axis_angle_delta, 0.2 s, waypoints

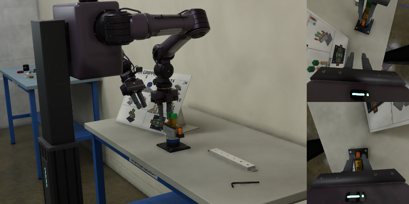R 377 40 118, -1 2 -100, 100 0 -1, 26. L 350 210 144, 14 -56 -82, -97 -26 1, 24. Base. Camera -551 -1636 621, 45 86 -22, 88 -47 -5

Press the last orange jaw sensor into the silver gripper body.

right position: -0.5 -1.0 4.0; rotation: 0.58 0.34 0.74 4.7; gripper: 5.0
left position: 0.0 0.0 0.0; rotation: 1.00 -0.08 0.03 0.1
base: 0.0 0.0 0.0
